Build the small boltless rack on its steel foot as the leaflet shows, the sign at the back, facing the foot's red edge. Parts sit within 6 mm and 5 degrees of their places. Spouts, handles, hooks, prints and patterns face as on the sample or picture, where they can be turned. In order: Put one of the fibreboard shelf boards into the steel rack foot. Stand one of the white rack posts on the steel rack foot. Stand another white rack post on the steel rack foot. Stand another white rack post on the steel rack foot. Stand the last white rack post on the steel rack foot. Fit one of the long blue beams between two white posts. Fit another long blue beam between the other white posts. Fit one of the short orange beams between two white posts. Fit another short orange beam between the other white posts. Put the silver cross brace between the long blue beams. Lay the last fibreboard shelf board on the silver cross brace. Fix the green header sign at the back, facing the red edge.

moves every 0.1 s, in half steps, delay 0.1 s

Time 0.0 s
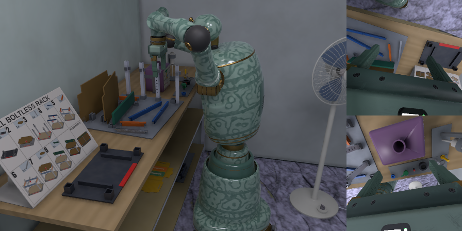C526 R481634766501600500526500597110e496603700 L484617590499600500474500403110e523567528

hold
R502498501
R502494501
R503488499e501496503 Le498492499
R503482499e503494503 Le499484497
R503478499e505488504 L503500499e497480497
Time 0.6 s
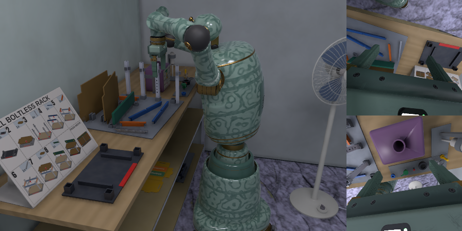C526 R482632766501600500526500597110e496603700 L484617590499600500474500403110e522567528

R502476501e507484504 Le497478497
R500472500e509478503 L500502500e496476499
R502468501e511474504 Le496472499
R503464499e511472504 Le494470498
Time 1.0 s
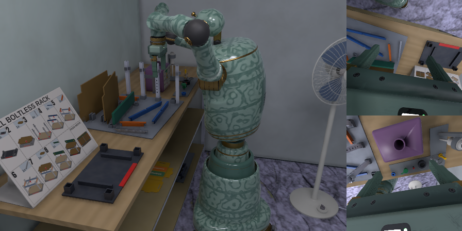C526 R482627766501600500526500597110e498599701 L484618590499600500474500403110e522562528

R503460499e513468504 Le492466497
R500458500e513466504 Le492464499
R500456500e515462507 Le492462499
R502456501499500502500e515462505 Le491462501
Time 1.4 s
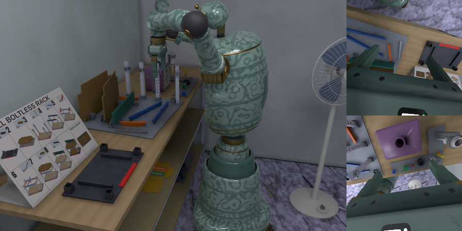C526 R482618766501600500526500597110e501592703 L484618590499600500474500403110e521555527

R500454500e515460505 Le491462501
R500454500e515460507 Le491464501
R500454500e513460506 Le491464503
R502454501e513460506 Le491464503
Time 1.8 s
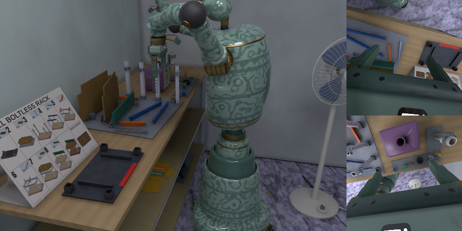C526 R482608766500600499526500597110e504583704 L484618590499600500474500403110e519547528

R502456501e513462506 Le489466502
R500458500e513462506 L503498499e488466504
R500460500e511464504 Le488464504
R500462500e511464504 L502498501e487464506
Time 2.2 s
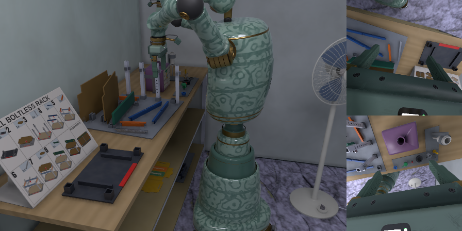C526 R482599766500600499526500597110e507575706 L484618589499600500474500403110e516539529

R500466500e509468505 L502498501e485466508
R500468500500500500500e509472505 Le487472506
R500472500e507476504 Le490478505
R500478500e505480504 Le492482504
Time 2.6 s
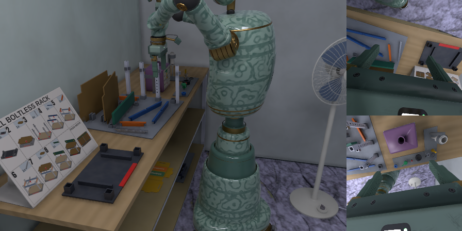C526 R482592766501600499526500597110e509568707 L484618590499600500474500403110e513532531

R500480500
R502486501e504488501 Le497490501
R502490501 L503496499
R500494500
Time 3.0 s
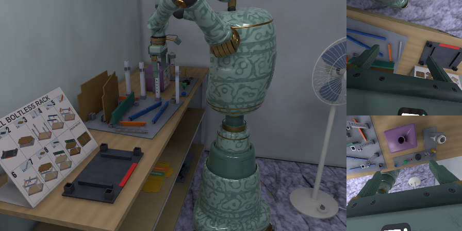C526 R482589766501600500526500597110e510564708 L484618590499600500474500403110e512530531

L500498500
hold
hold
hold
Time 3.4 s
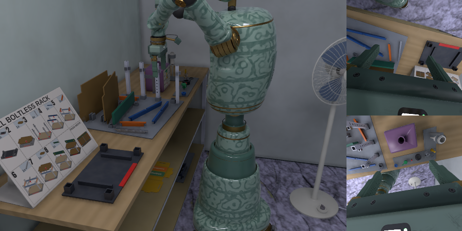C526 R481589766501600499526500597110e510564708 L484618590499600500474500403110e512529531

R516510501 L490502486500496500460e497512484
R535524503e492508478 L476508471500490500460e494528468
R556542504e490512467 L461512453500476500460e499532464
R574558506501500498500e490524467 L450516443500458500463
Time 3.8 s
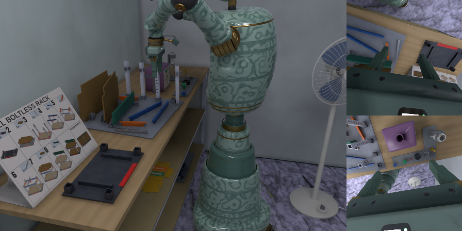C526 R486593767500600499526501597110e509565706 L481619586499600500479500402067e511532528

R583570505 L450516443500446500500
R583574503 L454514449499442502500
R581578498 L455512451497442501500
R578578495 L455512451498440499500
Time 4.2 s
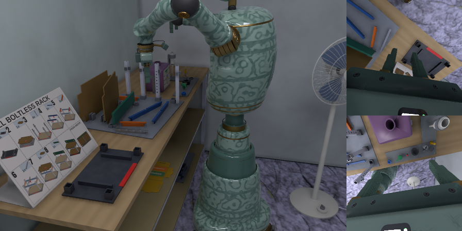C526 R503607768500600500526500597110e507573700 L470622574499600501517501401034e512537523

R577580492 L456514449500440500500
R573582489 L456514449499440502500
R570582486 L456512449499442502500
R566584484 L455512451499442502500
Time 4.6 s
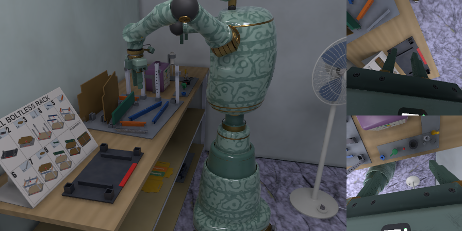C526 R519625766501600500526500597110e506585697 L461625563499600500558501418034e511540521

R565586482 L455514451498442499500
R564588479 L455514451498442499500
R562588479 L455514451499442502500
R559588476 L456514449499442502500
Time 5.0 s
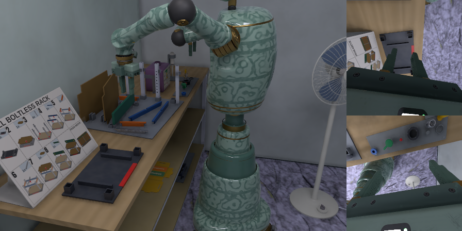C526 R532643762501600500526500597110e509600695 L451628553500600500587500450034e509543520

R556588472498500499500 L458514450500442500500
R555588470497500501500e527566482 L455512451500442500500
R553590469496500501500 L455514451498440499500
R551590469494500500500 L455514451497442501500
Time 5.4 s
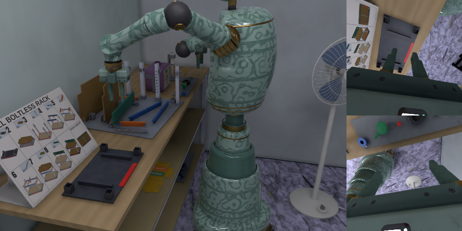C526 R544662756500600498526502597110e514616692 L442631542500600500600500491034e505546521

R550592464491500503500 L455514451499442502500
R547592461488500504500 L454514449499444502500
R545592460486500504500 L448516442500450500500
R543592460484500503500 L445516439500462500500
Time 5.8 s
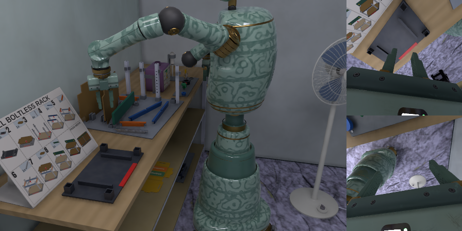C526 R555682748498600491526509596110e523629689 L432635531500600500594500533034e499551524

R542592457484500505500 L453514450499480502500
R540592457485500506500 L469510466
R540590457485500506500 L487504483499500502500
R540592457484500503500
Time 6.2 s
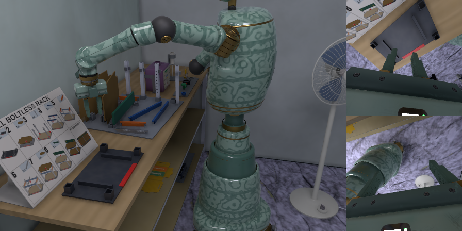C526 R564702739495598479525521594110e533640686 L423637521500600500589500545034e492559529

R540592457484500503500 L500498500
R539592454486500504500
R537590453486500504500
R536590455486498504500
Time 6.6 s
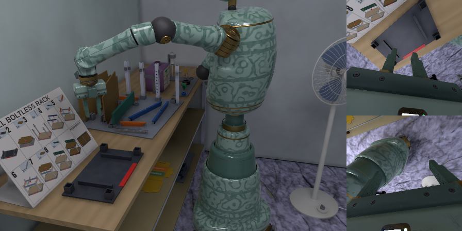C526 R572722729493594468525533591110e543647685 L423637521500600500589500545034e492560529

R536590455485500506500
R536590455485500506500
R536588455486500504500
R533582458489500502500
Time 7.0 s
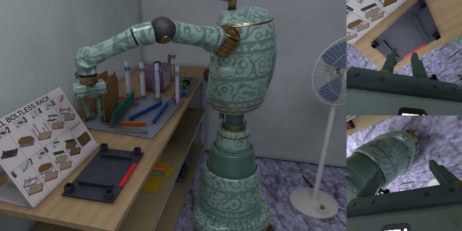C526 R579739721489590458523543587110e554653689 L423637521500600500589500545034e492560529

R525560470491500503500
R517538480
R510518491498500499500 L500500500
hold
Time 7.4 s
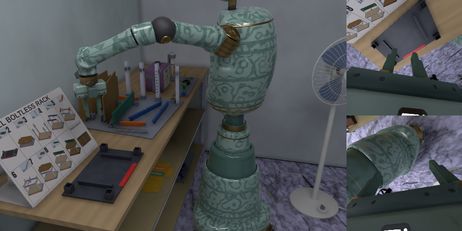C526 R585753714488587452522550584110e563656694 L423637521500600500589500545034e492560529

hold
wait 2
B500500494
B500500484
R500500500 B501500472
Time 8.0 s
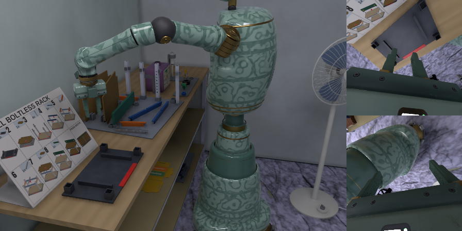C526 R585753714488587452523550584110e564656694 L423637522500600500589500545034e491560529

B501500460
B501500450
B501501441
B501501434
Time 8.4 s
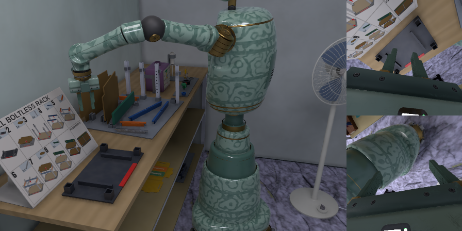C526 R594753713483587453532550581110e571656696 L412637540500600500594500535034e481560540

B502500427
B502500423
B502500420
B501500419
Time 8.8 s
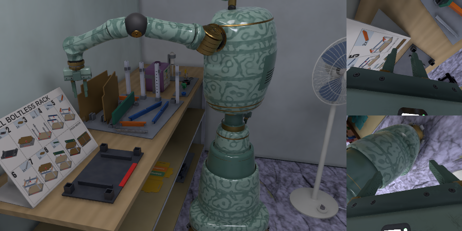C526 R608753709475587457546550574110e585656696 L398637571500600500598500517034e464560562

B501500421
B502501424
B502501429
B501500435
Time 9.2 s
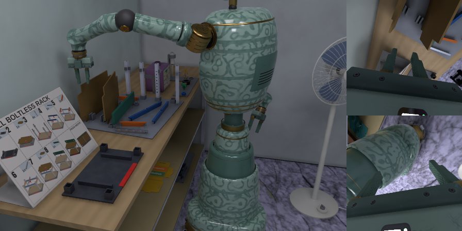C526 R628753699464587465564550559110e600656693 L389637621500600500600500491034e451560591

B501500443
B501500452
B501500463
B501500474
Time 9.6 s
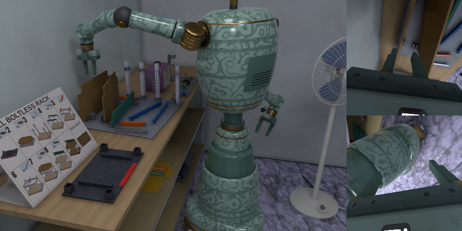C526 R639753690459587472573550547110e610656689 L390637654500600500597500474034e446560614

B500500486
hold
hold
hold
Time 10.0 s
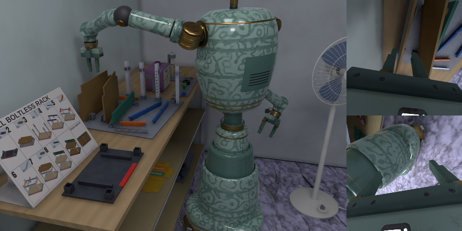C526 R641753687457587474575550543110e613656687 L391637664500600500595500469034e445560621

hold
hold
hold
L500504500
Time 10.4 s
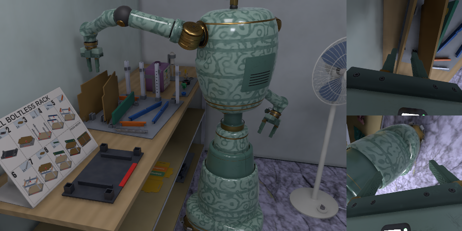C526 R641753687457587474575550544110e613656687 L391637663500600500595500469034e445560621

L497510501499502502500
L497508501
hold
hold
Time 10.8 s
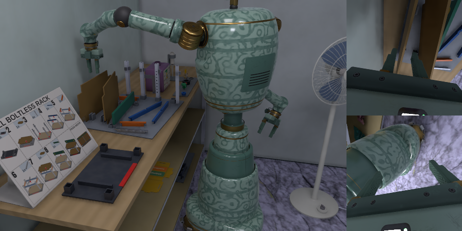C526 R641753687457587474575550544110e613656687 L391639664499600500595501468034e445560621

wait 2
L500514500
L500530500
L501540498
L501540498
